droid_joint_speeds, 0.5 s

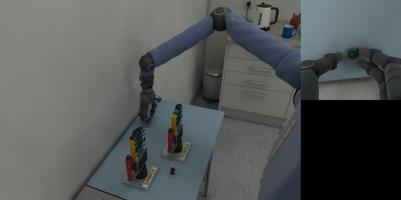R joints 108 31 -125 93 -64 14 63, 837 -227 35, 0 0 -100, 5 100 0, 32, tips 0 -28 176, 15 27 178, -15 26 178. Torso joints 630. Base. Camera 176 768 941, 45 -70 -55, -85 -52 -4

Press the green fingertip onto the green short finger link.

[-0.01, -0.02, -0.03, -0.01, 0.03, -0.01, 0.00, 0.88, 0.000, 0.012, 0.000, 0.000, -0.010, 0.000, 0.000, -0.012, 0.000, -0.002, 0.000, 0.000, 0.000]
